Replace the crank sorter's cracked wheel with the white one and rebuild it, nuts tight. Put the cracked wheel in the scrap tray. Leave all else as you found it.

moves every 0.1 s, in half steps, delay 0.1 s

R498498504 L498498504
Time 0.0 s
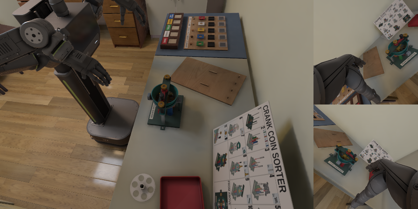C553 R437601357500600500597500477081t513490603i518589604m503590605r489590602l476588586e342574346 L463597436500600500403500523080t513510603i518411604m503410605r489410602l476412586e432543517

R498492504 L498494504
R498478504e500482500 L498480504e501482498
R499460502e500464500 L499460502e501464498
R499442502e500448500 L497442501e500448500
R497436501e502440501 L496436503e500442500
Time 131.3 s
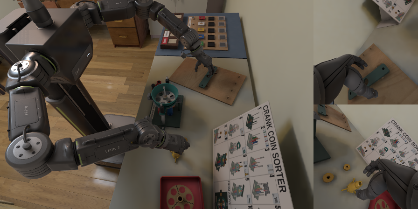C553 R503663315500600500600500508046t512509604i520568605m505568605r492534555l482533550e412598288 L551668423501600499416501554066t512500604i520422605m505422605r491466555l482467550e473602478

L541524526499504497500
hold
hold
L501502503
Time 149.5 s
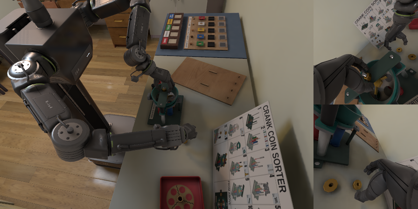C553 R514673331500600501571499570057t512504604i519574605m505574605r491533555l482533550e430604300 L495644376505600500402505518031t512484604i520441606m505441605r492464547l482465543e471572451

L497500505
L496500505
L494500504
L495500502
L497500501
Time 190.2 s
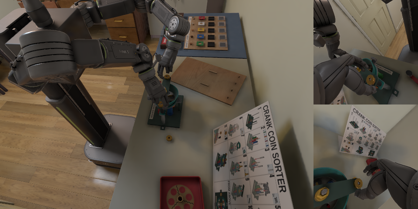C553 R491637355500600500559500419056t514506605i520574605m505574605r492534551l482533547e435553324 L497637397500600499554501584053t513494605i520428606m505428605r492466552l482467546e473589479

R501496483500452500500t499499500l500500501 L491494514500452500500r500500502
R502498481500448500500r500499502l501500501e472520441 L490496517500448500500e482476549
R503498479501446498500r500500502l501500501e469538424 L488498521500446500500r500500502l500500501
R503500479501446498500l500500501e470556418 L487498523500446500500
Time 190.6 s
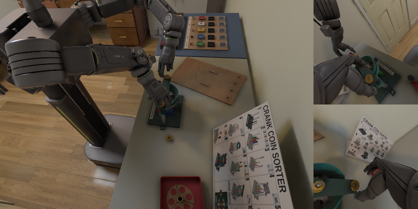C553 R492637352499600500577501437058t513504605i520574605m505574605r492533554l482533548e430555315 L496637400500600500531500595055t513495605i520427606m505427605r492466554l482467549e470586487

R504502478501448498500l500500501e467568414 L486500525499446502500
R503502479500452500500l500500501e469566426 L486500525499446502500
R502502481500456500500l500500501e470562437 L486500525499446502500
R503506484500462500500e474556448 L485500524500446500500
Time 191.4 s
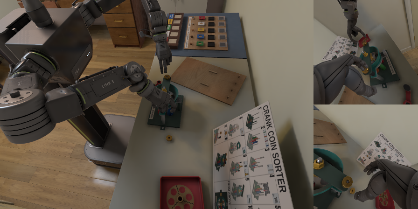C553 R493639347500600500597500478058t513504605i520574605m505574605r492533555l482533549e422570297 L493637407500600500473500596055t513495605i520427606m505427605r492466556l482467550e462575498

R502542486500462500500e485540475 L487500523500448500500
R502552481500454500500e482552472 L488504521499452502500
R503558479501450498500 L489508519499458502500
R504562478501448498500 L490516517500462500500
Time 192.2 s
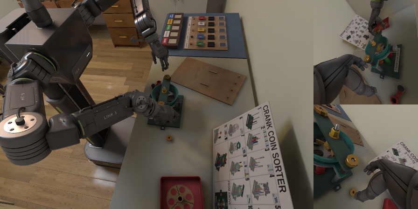C553 R495655341499600500596501526058t513504605i520574605m505574605r492533555l482533549e418584291 L490641413500600499433500574055t513495605i520427606m505427605r492466556l482467550e460574502

R504562478501448498500e505544498 L490552517500458500500
R504560478499448497500 L488562521500452500500
R505558480501450498500 L487566523500448500500
R504554482499454497500 L486568525500448500500
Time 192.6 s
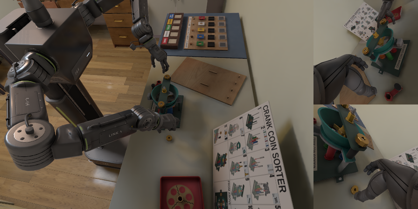C553 R496665337499600500585501552058t513504605i520574605m505574605r492533555l482533549e418591291 L488649416500600500418500557055t513495605i520427606m505427605r492466556l482467550e462580501

R504544486501460498500 L486570525500446500500
R501532489501472498500 L486570525500446500500
R501520494500482500500 L487568523501446498500e522548471
L488562521501452498500
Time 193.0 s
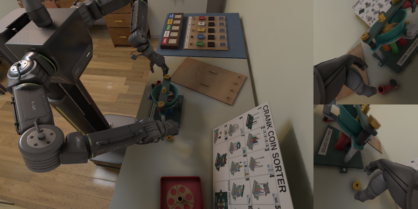C553 R497672335500600500573500568058t513504605i520574605m505574605r492533555l482533549e419597291 L487660420499600499405500532055t513495605i520427606m505427605r492466556l482467550e465589498

L489552519501460498500
L491538514500472500500
R497498501 L493524510500482500500
hold
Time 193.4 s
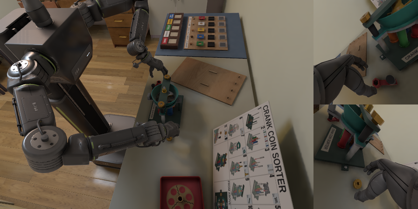C553 R497673335499600500571500570058t513504605i520574605m505574605r492533555l482533549e419598291 L485668422500600499401500511055t513495605i520427606m505427605r492466556l482467550e467594495

hold
hold
hold
L498516504500502500500t500497500i500501500m500503500
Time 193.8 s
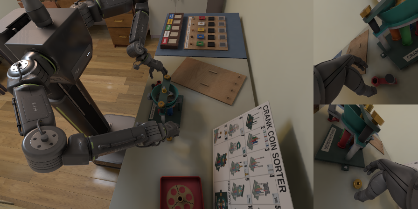C553 R497673334499600500571500570058t513504605i520574605m505574605r492533555l482533549e419598291 L485669423500600499400500508055t513495605i520427606m505427605r492466556l482467550e467595494

L497532505t500492500i500507500m500508500
L497552505500504500500t500488500i500510500m500512500
L497560505t500489500i500510500m500512500e503532488
L496552503t500490500i500512500m500511500
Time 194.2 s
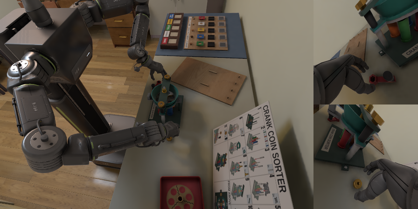C553 R497673334499600500571500570058t513504605i520574605m505574605r492533555l482533549e419598291 L485676423500600500400500510034t513484605i520437606m505439605r492466556l482467550e467598494

L497538501500502500500t500492500i500507500m500505500
L497520501t500497500i500506500m500504500
Lt500499499i499503499m500502499
L499504502t501493498i499506498m500505498r500500498l501500499
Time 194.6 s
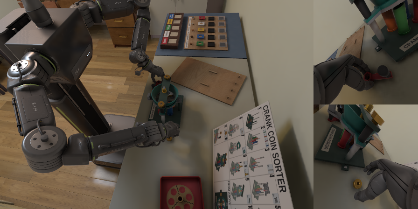C553 R496673334499600500571500570058t513504605i520574605m505574605r492533555l482533549e419598291 L485681423500600500401500511023t513480605i520444606m505444605r492466556l482467550e468601493

Lt501485496i499507498m500506498l501500498
Lt501483496i499507498m500506498r500500497
Lt501483495i499508498m499507498l501500498
Lr500500498l501500498
Lr500500498l500500498
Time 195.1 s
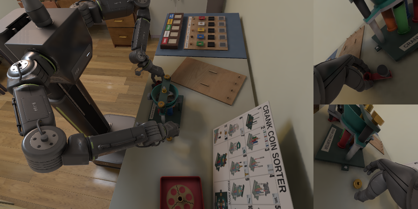C553 R496673334499600500571500570058t513504605i520574605m505574605r492533555l482533549e419598291 L485681423500600500401500511020t513478604i520446605m505445605r492466553l483467548e468601493

Lt501485496m500508497r500500498l500500498
hold
Lr500500498l500500498
L497498501
L497484501
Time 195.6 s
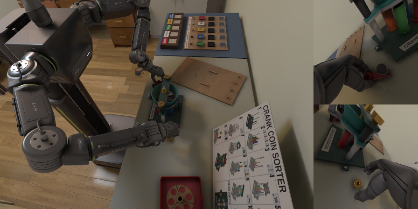C553 R497673334499600500571500570058t513504605i520574605m505574605r492533555l482533549e419598291 L485681423500600500401500511019t513478604i520446605m505445605r492466549l482467544e468601493

L498464499r499499498l500499499
L501430487500498500500t500490498i499505499m500506499
Re505502503 L506402474501496498500e509440485
L507380457500494500500m500506498r500499499l500499499e515408458
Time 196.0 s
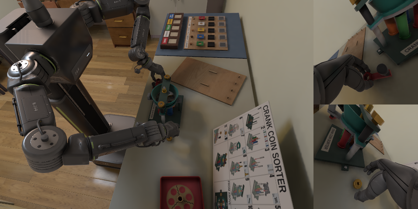C553 R497673335499600500571500570058t513504605i520574605m505574605r492533555l482533549e419598291 L485673422500600500400500510020t513478604i520446606m505445606r491466548l482466543e468596493

L510368445500492500500e515372434
L510364436500490500500t500491498i499504499m500505498r500499499e508350417
L511364434500490500500r500499500l500499500e491338410
L511374439502490501500e478348415
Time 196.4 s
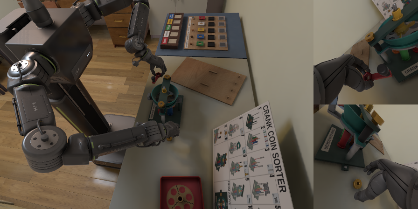C553 R497673334499600500571500570058t513504605i520574605m505574605r492533555l482533549e419598291 L487652413500600500400500505020t513479605i520446606m505445605r492464547l482465543e469575482

L509388442500490500500t500493498i499503499m500503499e471376425
L510416441500490500500e477414425
L512442431500488500500r500500501l500501501e483438415
L518458409500486500500t500491498i499504499m501504498e490462394
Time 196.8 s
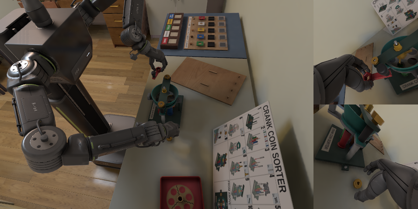C553 R496673334499600500571500570058t513504605i520574605m505574605r492533555l482533549e419597291 L489638403500600500400500500021t513479604i520446605m505445605r492464547l482465543e466558470

L524466388500482500500t500488497i499505498m500506497e496484377
L524468379498482499500t501486496i499506498r500500499l500500499e497502375
L522472382498482499500t501484496i499507498m500507498e495512383
L516484408498486499500e489508400
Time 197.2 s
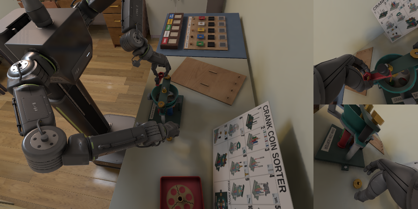C553 R497673334499600500571500570058t513504605i520574605m505574605r492533555l482533549e419598291 L493633385500600501401500490020t513478604i520446605m505445605r492464547l481465543e465556452

L511498434498490499500l501499500e486504421
L506510463i499508498m500508497e490502447
L503514484
L500512496t500491498i499505499m500506498
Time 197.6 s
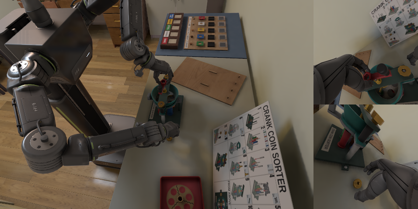C553 R496673334499600500571500570058t513504605i520574605m505574605r492533555l482533549e419597291 L495633376499600500401499486019t513478604i520446605m505445605r492464547l482465543e463556442

Li499504499
Lt500492498m500505498
hold
Li499504499
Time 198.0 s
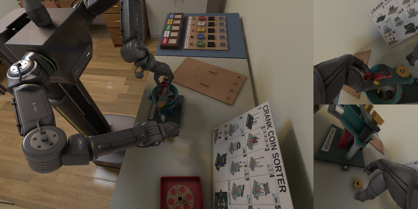C553 R497673334499600500571500570058t513504605i520574605m505574605r492533555l482533549e419597291 L495634376500600500401500486020t513479604i520446606m505445605r492464547l482465543e463557441

L499498502m500504499
hold
Lt500490498
hold
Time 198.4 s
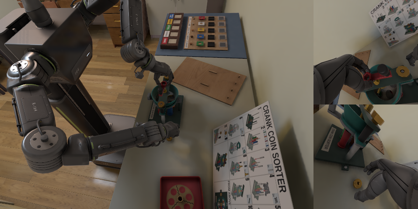C553 R497673334499600500571500570058t513504605i520574605m505574605r492533555l482533549e419597291 L495634376500600500401500486020t513478604i520446606m505445605r492464547l482465543e463557441

hold
L498498504
L497498505
Lt500492498m500505498
hold
Lt500493498
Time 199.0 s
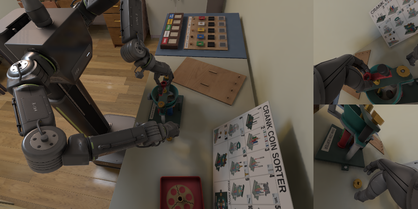C553 R497673334499600500571500570058t513504605i520574605m505574605r492533555l482533549e419597291 L495634376500600500401500486020t513479604i520446606m505445605r492464547l482465543e463557441

Lt500492498m500504499
Lt500491498
Lt500489497m500505498
L499500502500502500500i499505498
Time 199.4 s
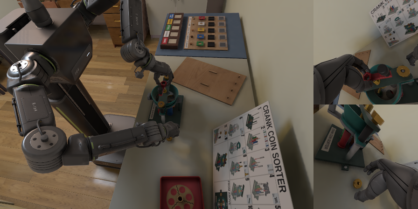C553 R497673334499600500571500570058t513504605i520574605m505574605r492533555l482533549e419597291 L495634376500600500401500486020t512479604i520446606m505445605r492464547l482465543e463557441

L499500502498506499500
L498502499496512500500
L498502499494518499500
L498508499494518499500
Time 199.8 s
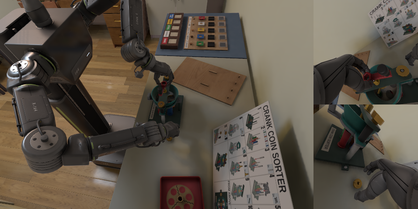C553 R497673334499600500571500570058t513504605i520574605m505574605r492533555l482533549e419597291 L495634376500600498400500491020t513478604i520446605m505445605r492464547l482465543e463557443

L497514501
L497520501
L497524501
L497526501
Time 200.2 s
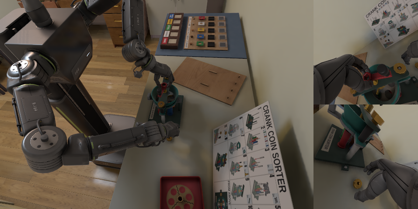C553 R497673334499600500571500570058t513504605i520574605m505574605r492533555l482533549e419597291 L495637375500600497400500496020t512478604i520446605m505445605r492464547l482465543e465559444

L498528504
L498526504e513528500
L498524504e516534503
L498516504
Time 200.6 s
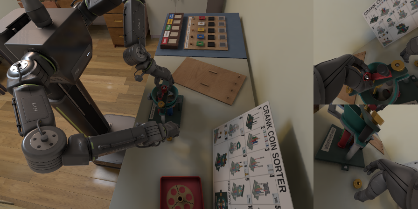C553 R496673334499600500571500570058t513504605i520574605m505574605r492533555l482533549e419597291 L495642375500600497400500496020t512478604i520446605m505445605r492464547l482465543e466562444

hold
hold
hold
R498510504499498497500t500502500i500498500m500497500 Lt501492498i500503499
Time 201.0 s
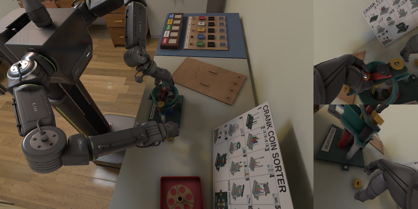C553 R496673334499600500571500570058t513504605i520574605m505574605r492533555l482533549e419597291 L495643375500600497400500496020t512478604i520446605m505445605r492464547l482465543e467564444

R498522504t500507500i500492500m500492500 L499498502t500497500i500501500m500501500
R498534504t500511500i500488500m500488500 Lt500501500i500499500m500499500
R496538503t500510500i500488500m500488500 L499494502t500501500m500499500
R496534503t500510500i500488500m500488500 L497482507t500502500i500498500m500498500
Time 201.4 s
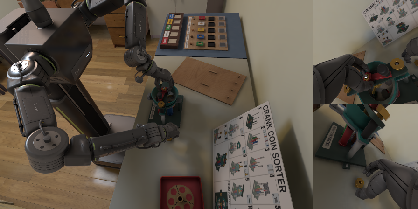C553 R497678334500600500571500571037t513513605i520563606m505563605r492533555l482533549e420600292 L495643375500600497400500496023t513480604i520445605m505444605r492464547l482465543e467564444

R496524503t500510500i500494500m500495500 L496466514500502500500t500502500i500497500m500497500
Rt500509500i500495500m500495500 L496458522500504500500t500505500i500493500m500494500r500501501l500501501
Rt500503499i499496499m500496499 L496460533500506500500t500510500i500488500m500489500r500502503l500500502
Rt501507497i499493498m500493498r500500498l501500499 L494464555500512500500t500509500i500488500m500489500r500501505l500501503
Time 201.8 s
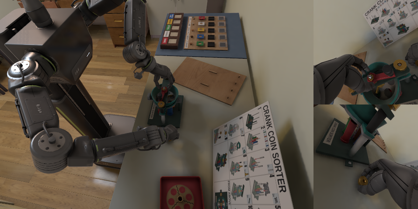C553 R496681335501600500571500571023t512521605i520556606m505556606r492533555l482533549e420602292 L495637378500600497400500498036t513486604i520437605m506437605r492465548l482465544e466561448

Rt501513496i499491498m500492497l501500498 L492466578500516500500l501503503
R499500502t501514496r500500497 L490462606502522501500r500500502l500502504e487466618
Rt501515496l500500498 L488458629503526499500r500500502l500501503e476466641
Rr500500498l500500498 L487454642504528500500e463472659
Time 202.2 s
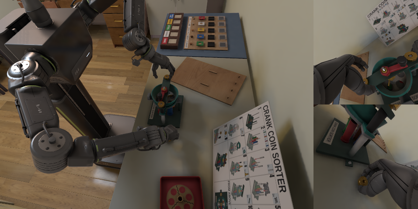C553 R496681334500600500571500571021t513521604i520554605m505554605r492533553l482533547e420602292 L494632392500600497400500508049t513491604i520430605m506430605r492466553l482467548e465556464

Rr500500498 L486452648504530500500r500500502l501500502e451484671
Ri499492498r500500498l500501498 L487452651504530502500r500500502e436498675
L486454648502530501500l500500501e429522676
Rr500500498l500501498 L486458633502526501500e431544662
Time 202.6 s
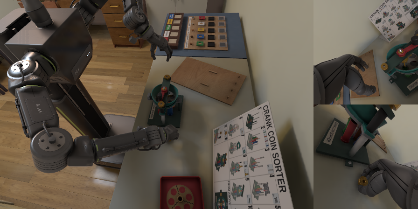C553 R496681335500600500571500571021t512521604i520554605m505554605r492533550l482534545e420602292 L492624415500600499403500524049t513492604i520430605m506430605r492466555l482468550e456554491

R499496502 L487464613502522501500
R499484502 L491474582503516499500
R499466502r500501499l500501499 L493484552503510499500
R498446504500498500500 L496492527502506501500
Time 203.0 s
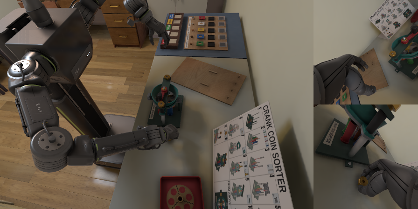C553 R497679335500600500571500571021t512521604i521554606m505554605r492534549l482535543e420601292 L491620430500600499406501533049t513492604i520430605m506430605r492466555l482468550e447561510

R497430507500496500500e496462494
R497412516500490500500
R495396524500484500500t502514496r499501499
R496378533500480500500
